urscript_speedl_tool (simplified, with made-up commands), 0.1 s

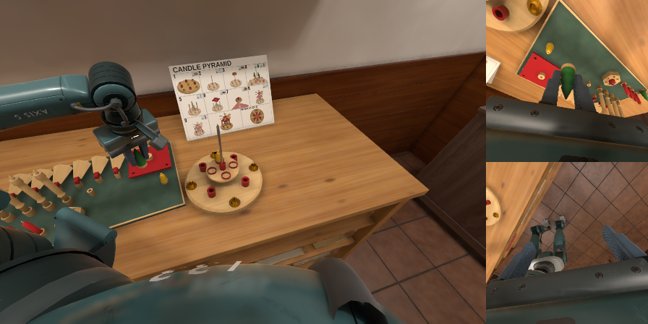R 402 23 138, 0 100 0, 92 0 -39, 110. L -262 346 351, -23 95 18, -66 -2 -75, 22. Base. Head 23 46. Camera 557, 0 72 70, 100 0 0

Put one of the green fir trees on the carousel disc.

right: speedl(in_tool([0.000, 0.000, 0.000, 0.00, 0.00, 0.00]), a=5)
right: rq_move(0)
left: speedl(in_tool([0.218, -0.174, -0.052, -0.16, -0.06, -0.53]), a=5)
left: rq_move(216)
set_base([0.000, 0.000, 0.00])
set_head([0.00, 0.00])
